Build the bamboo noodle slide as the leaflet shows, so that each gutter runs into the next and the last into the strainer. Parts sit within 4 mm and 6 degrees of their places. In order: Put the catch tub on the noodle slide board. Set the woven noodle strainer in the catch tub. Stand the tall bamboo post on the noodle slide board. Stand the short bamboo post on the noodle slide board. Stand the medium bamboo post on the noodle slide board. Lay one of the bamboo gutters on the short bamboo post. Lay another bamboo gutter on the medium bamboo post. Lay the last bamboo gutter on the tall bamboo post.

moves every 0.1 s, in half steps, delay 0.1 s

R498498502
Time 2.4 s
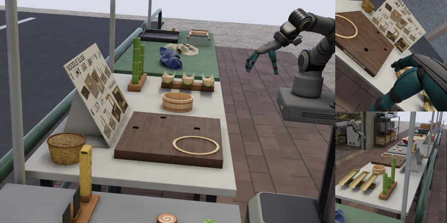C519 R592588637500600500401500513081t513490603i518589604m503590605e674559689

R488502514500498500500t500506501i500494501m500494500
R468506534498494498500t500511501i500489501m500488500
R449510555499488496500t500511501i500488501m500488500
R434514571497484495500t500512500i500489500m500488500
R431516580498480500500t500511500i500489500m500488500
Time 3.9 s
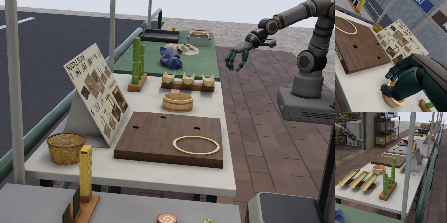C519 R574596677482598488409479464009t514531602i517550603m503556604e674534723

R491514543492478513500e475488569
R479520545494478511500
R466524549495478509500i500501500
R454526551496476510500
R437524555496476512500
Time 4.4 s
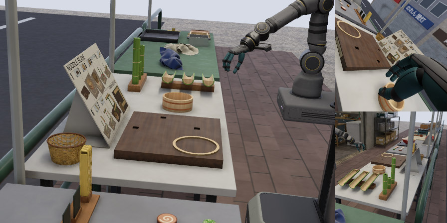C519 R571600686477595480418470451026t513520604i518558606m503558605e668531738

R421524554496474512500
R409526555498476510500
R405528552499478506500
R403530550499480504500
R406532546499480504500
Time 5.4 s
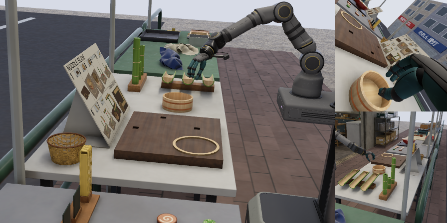C519 R534617707477593471441463428026t513520605i518558606m503558605e627549751

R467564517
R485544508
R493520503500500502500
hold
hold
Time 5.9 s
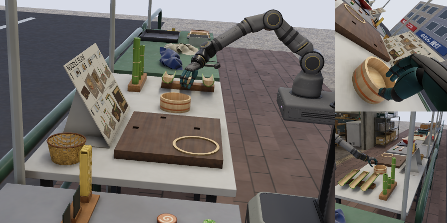C519 R529626709477593470443463426026t513520605i518558606m503558605e621555752

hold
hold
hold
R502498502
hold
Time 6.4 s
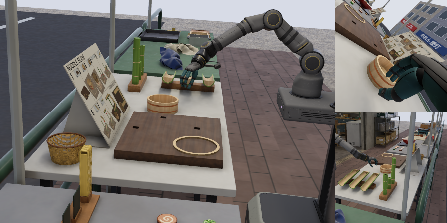C519 R529626709477593470443463426026t513520605i518558606m503558605e621555752

hold
R500498502
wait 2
R478490484
R457480467
R429470447
R419470437500500500500
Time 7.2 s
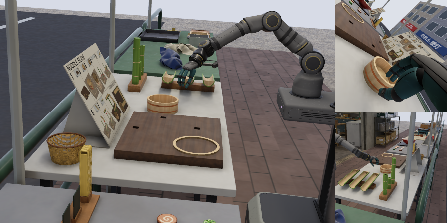C519 R525624706477593470444463426026t513520605i518558606m503558605e619557750

R432496445
R456524461
R478532482
hold
hold
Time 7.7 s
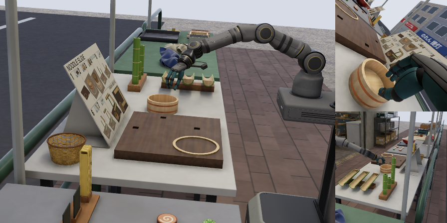C519 R514625697478593470444463426026t513520605i518558606m503558605e611569742

hold
hold
R500516502
R500536502
R500556502
R500560500
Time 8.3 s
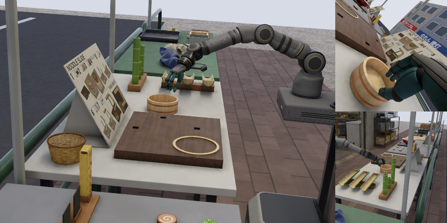C519 R513629697477593470443463426026t513520605i518558606m503558605e610572743

R500556500
R500544500
R500528502
hold
hold
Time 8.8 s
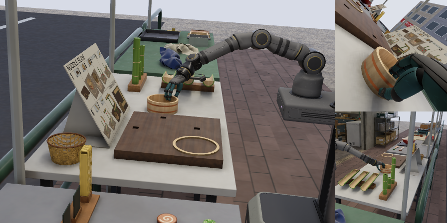C519 R513639697477593470444463426026t513520605i518558606m503558605e608577744

hold
Rt500506500i500494500m500494500
Rt501512500i500490500m500488500
hold
Ri500493500
Rt500505500
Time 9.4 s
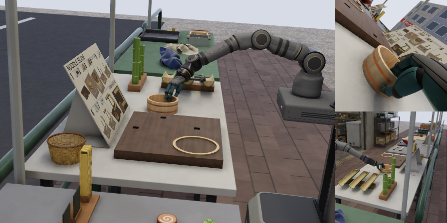C519 R513639697477593470444463426007t514529605i518550606m503548606e608577744

Rt500505499m500498499
Rt499507498m500497498
Rt499508498i500498499m500496498
Rt499508497i500496498m500495497
Rt499508497i500495498m500494497
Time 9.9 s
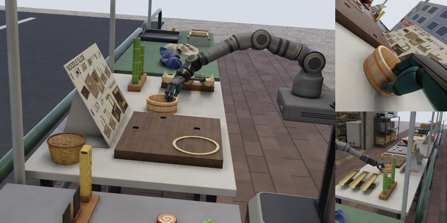C519 R513639697477593470444463426004t513532605i518548606m503548606e608577744

Ri500494497m501493496
hold
hold
R502478500
R502456500
R502430500
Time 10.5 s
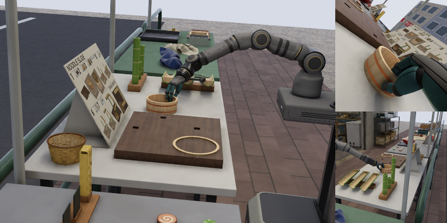C519 R513638697477593470443463426003t513531605i518547605m504547605e609575743

R502418502
R500410502
R500416502
R500440502
hold
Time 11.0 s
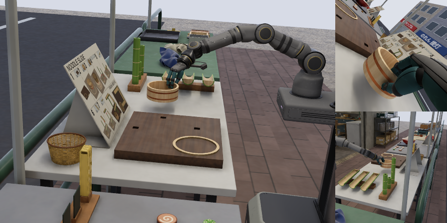C519 R513623697477593471444463426003t513531605i518547605m504547605e611569742

hold
hold
hold
B500502500
B502506500
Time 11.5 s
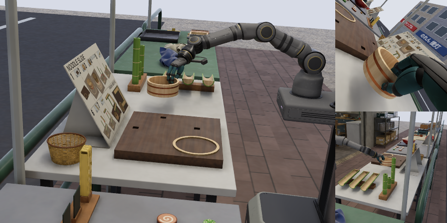C519 R513619697477593470443463426003t513531605i518547605m504547605e612568742

B504513501
B506520501
B508527501
R500498498 B510534501
B511541502
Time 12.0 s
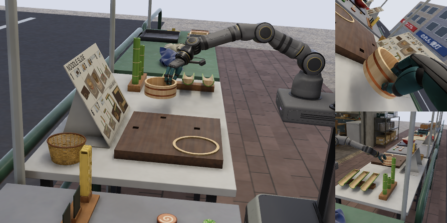C519 R510619688477593470444463426003t513531605i518547605m504547605e607568731

B513547502
B515552503
B516557503
B517561503
B518565503
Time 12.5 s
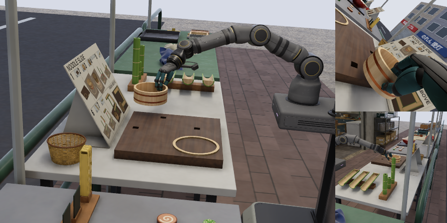C519 R501619665478593470444463426003t513531605i518547605m504547605e599568711

B519569503
B520571503
B521573503
B521573503
B521574503
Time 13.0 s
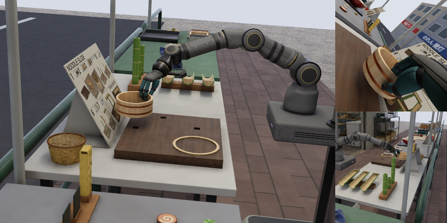C519 R487619629478593470445463425003t513531605i518547605m504547605e585568676

B521573504
B520573504
B520571503
B519568503
B518564503
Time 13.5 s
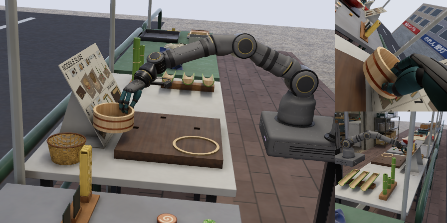C519 R473619591478593470446463424003t512531605i518547605m504547604e570568639

B517561503
B516556502
B514551502
B513546502
R501496504498500502500 B511540502
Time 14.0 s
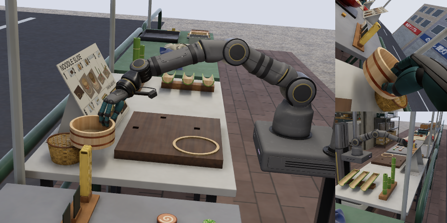C519 R462619560479593470447463424003t512531605i518547605m504547604e559568609

R502498502 B510533502
B507526501
B506520501
B503513501
hold
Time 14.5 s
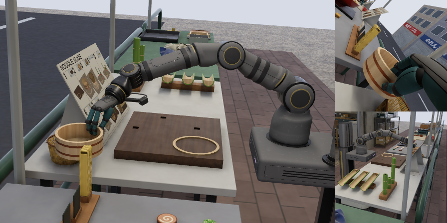C519 R457619543478593469447462424003t512531605i518547605m504547604e553567593

hold
hold
hold
hold
R518498520498492500500
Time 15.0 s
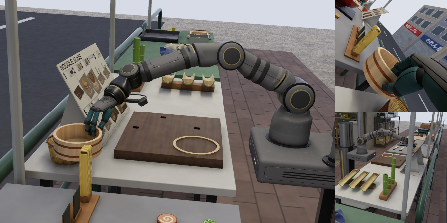C519 R457619541478593469447462424003t512531605i518547605m504547604e553567591

R539498539498484500500
R565498562498474500500
R583498574498468500500
R597498583498464500500
R605498585496462499500
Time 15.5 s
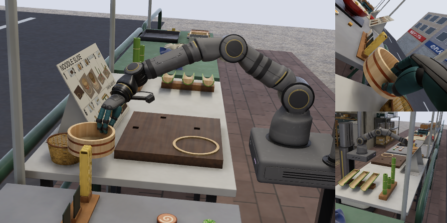C519 R466619549482592466457462418003t512531605i518547605m504547604e556562598

R609500586496460497500
R609500584498460498500
R610500582498462498500
R612500580498462498500
R612500578498462498500
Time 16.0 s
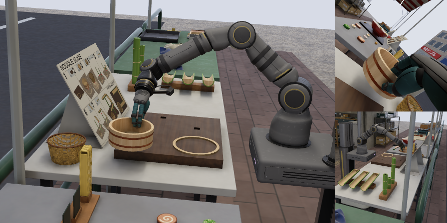C519 R489620566492592461480460410003t512531605i518547605m504546604e565553609

R612500578498462498500
R613500576499464496500
R613500576497464495500
R612504572499464496500
R605512567498466498500
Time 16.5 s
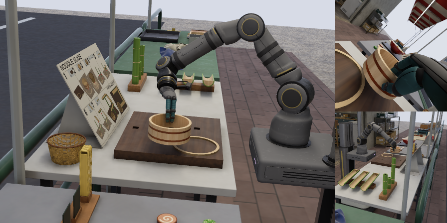C519 R513620582504591460503459409003t512531605i518547605m504546604e573547614

R583528552498474498500
R556540536498482498500
R529534520
R512518509
R504504503500498498500
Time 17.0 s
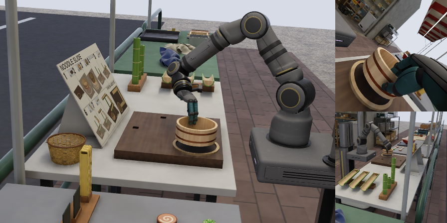C519 R530626592512591460519458411003t512531605i518547605m504547604e576546617

hold
hold
hold
hold
R500512502e491504496
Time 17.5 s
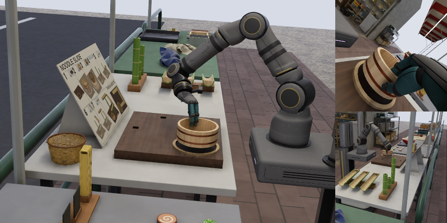C519 R530626592512591460519458411003t512531605i518547605m504546604e576547617

R500522502
R500530502
R498528500
R500522500
R500514500
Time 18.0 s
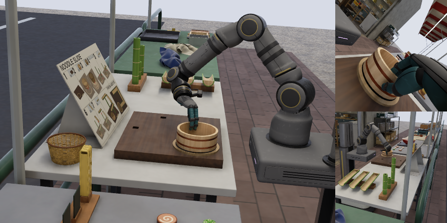C519 R530631592513591460519458411003t512531605i518547605m504546604e573549618

R500506502
hold
hold
R500502500t499501500i500500501m499500501
Ri500500501m500500501
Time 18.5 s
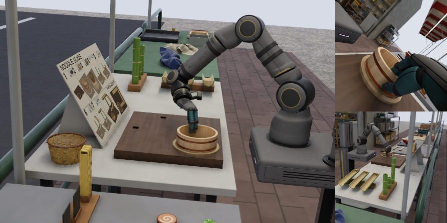C519 R530632592512591460519458411003t512531604i518547605m504547604e572549618

Rt500499500i500500499m500500499
Rt500499500i500500499m501501499
Rt500498500i500501499m500502499
Rt500498500i500503500m500503500
Rt501494499i500506500m500506500
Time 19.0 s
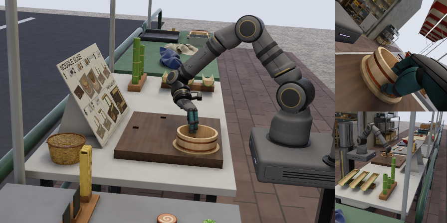C519 R530632592512591460519458411008t512528605i518549605m504549605e572549618

Rt501492499i500508500m500508500
Rt501493500
Rt500496500
Ri499502501m499502501
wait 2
R500472500t500501500i500499500m500499500
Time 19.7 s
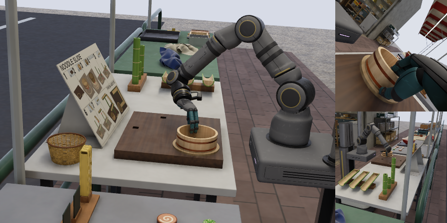C519 R530632592512591460519458411024t513521604i518558605m503558605e572549618

R498442500
R494406499500504500500
R483392494500510500500
R451408480502528500500
R416438464504548501500
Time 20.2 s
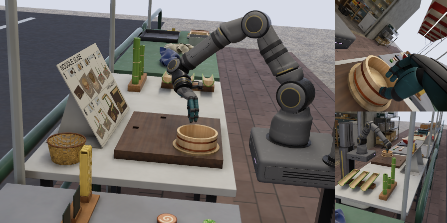C519 R529620592512591460517459411022t513522604i518557606m503557605e578544615

R388474450506564501500
R376494446508572502500
R373504443508574500500
R371506443508574500500
R371508443508574500500
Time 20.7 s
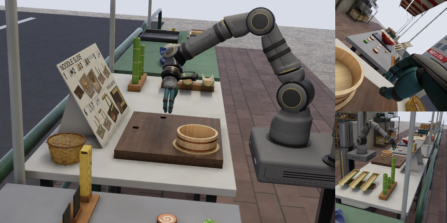C519 R507613583495593463479463409022t513522604i518557606m503557605e579542610

R369508442508576500500
R371508443509576498500
R371508443509576498500
R369508444509576496500
R369508444509576496500
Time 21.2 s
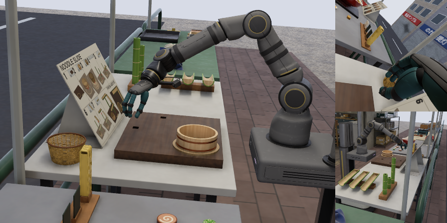C519 R476614570481596478430471435022t513522604i518557606m503557605e571545601

R367512444507576495500
R373516443507572497500
R398530450506556501500
R428540461505538503500
R462536478504520503500
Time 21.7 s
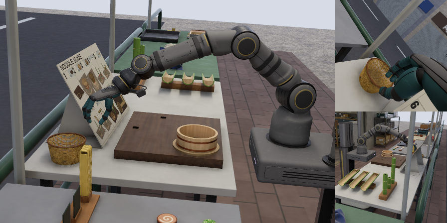C519 R452618561479597491407477472022t513522604i518557606m503557605e561557581

hold
hold
R500502502
hold
hold
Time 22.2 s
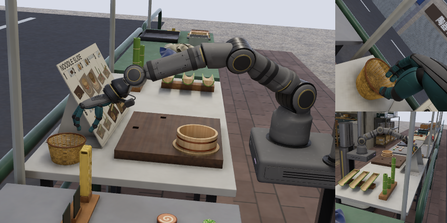C519 R447622558477597495405476480022t513522604i518557606m503557605e558564575

hold
R499500504
hold
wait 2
R500512500
R500526500500500502500
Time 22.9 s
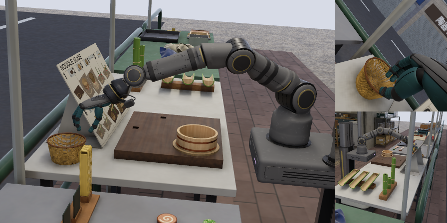C519 R447623559477597495405476480022t513522604i518557606m503557605e558564575

R500540500
R498544500
R498538500
R498532502
R498518502
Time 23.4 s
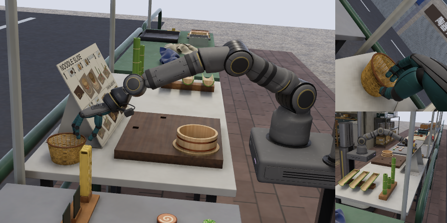C519 R446630558476597495405476480022t513522604i518557606m503557605e556567576

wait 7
R500498500
hold
hold
R502498502
hold
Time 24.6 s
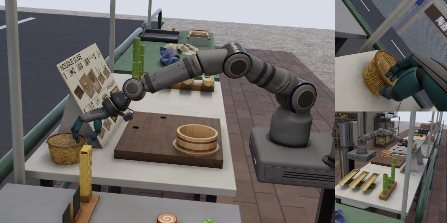C519 R446633558476597495405475480022t513522604i518557606m503557605e555568576

Rt501513500i500490500m500487499
hold
Ri500489499
Ri500493498
Rt500505499m500495498
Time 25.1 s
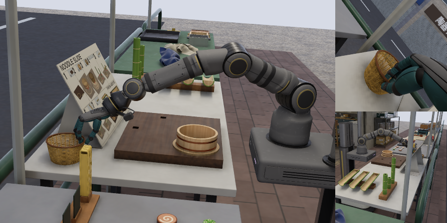C519 R446632558476597495405475480003t514532605i518548606m503546605e555568576

Rt500507498i499493498m501495497
Rt500509496i499491497m501494496
Rt500511495i499489496m501493495
Rt500513493i499488495m500493495
Rt500516493i499488495
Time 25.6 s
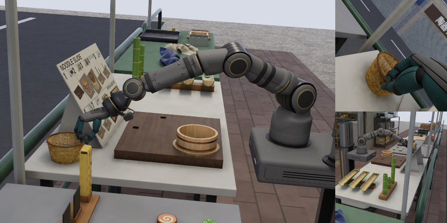C519 R446632558476597495405475480000t514532605i518544605m504544603e555568576

hold
hold
R500486500
R500476500
R500464500
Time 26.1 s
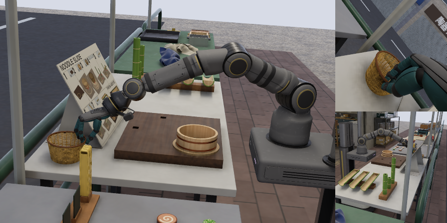C519 R446632558476597495405476480000t513531604i518542604m504543603e555568576

R500464502
R499472504
hold
R502494502
hold
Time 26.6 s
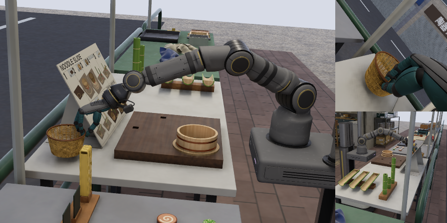C519 R446626558476597495405475480000t513531604i518542604m504543603e557566576

hold
R504474503500498500500
R507450504500494500500
R521434508500482500500
R536436514498470500500e524448544
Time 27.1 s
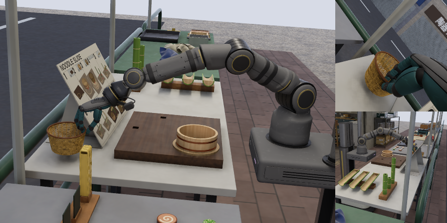C519 R447623558476597495405476479000t513531604i518542604m504543603e558564576

R549452518498460500500
R557470520498454498500
R563484519498452498500
R567488522498450498500
R573488523496450499500
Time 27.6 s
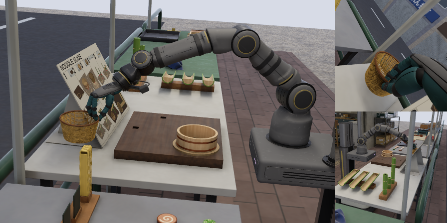C519 R456614561479597488414476455000t513531604i518542604m504543603e563554587

R576486528496452497500
R582484529496452497500
R585484532498452498500
R587484532498452498500
R589484535499452496500
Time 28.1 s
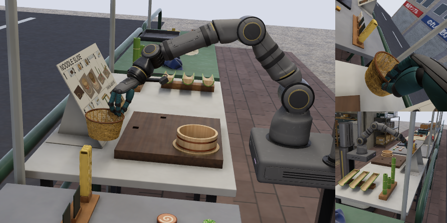C519 R473611566485597480435476428000t513531604i518542604m504543603e569547598

R591484535499452496500
R593482536499450496500
R594482538499450496500
R594482540499452496500
R595482542499452496500
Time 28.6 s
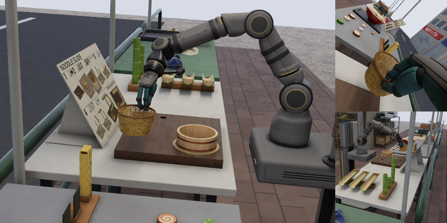C519 R493607572494597476463476410000t513531604i518542604m504543603e576542603

R597484545499452496500
R600484549501452496500
R602484552501452496500
R601490554501452494500
R597498553501454494500
